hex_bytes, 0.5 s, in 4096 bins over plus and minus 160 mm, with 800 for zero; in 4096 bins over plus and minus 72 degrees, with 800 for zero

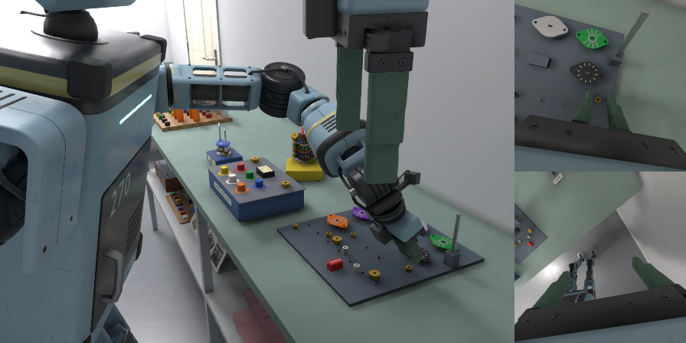R 77 106 326, 0 100 0, -2 0 -100, 110. L 288 492 751, 46 87 19, 39 0 -92, 25. Base. Camera 547, -2 37 93, 100 4 0

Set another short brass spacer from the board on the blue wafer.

80080080080080080000075B7F7939800800800C60800800800
